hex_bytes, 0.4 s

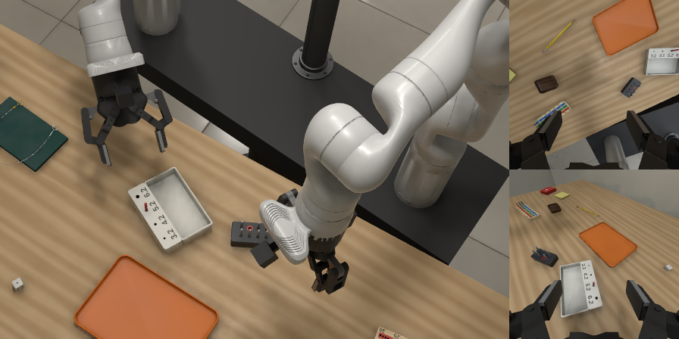R -125 1246 698, 26 60 -76, -94 -1 -33, 85. L 138 1127 465, -6 100 -2, -52 -1 85, 85. Camera 1405, 5 88 47, 100 -6 0

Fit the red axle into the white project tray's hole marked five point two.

done
